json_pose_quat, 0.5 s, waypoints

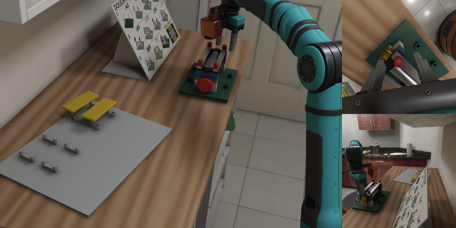R 620 -501 129, 0 0 -100, -96 29 0, 53. Camera 91 934 807, 38 -74 -55, -87 -49 6
{"arm": {"position": [0.620, -0.501, 0.129], "rotation": [0.001, 0.595, -0.804, -0.001], "gripper": 0.053}}

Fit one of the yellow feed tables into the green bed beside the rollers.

{"arm": {"position": [0.644, -0.449, 0.163], "rotation": [0.013, 0.606, -0.796, -0.007]}}
